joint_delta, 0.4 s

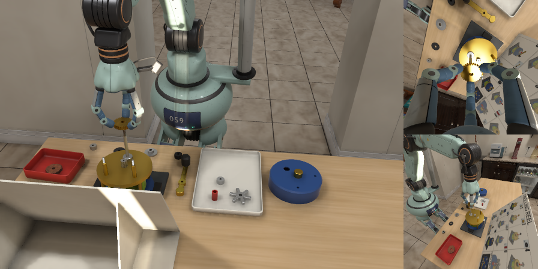R joints 0 20 73 -1 76 -6, 532 2 205, 0 -1 -100, 99 11 0, 36, tips 0 -25 146, 23 14 146, -23 13 146. Torso joints 158. Base. Camera 1197 334 661, -80 -18 -57, -22 98 0

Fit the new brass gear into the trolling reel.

R500507547499446500485t500508497i490494496m510494496
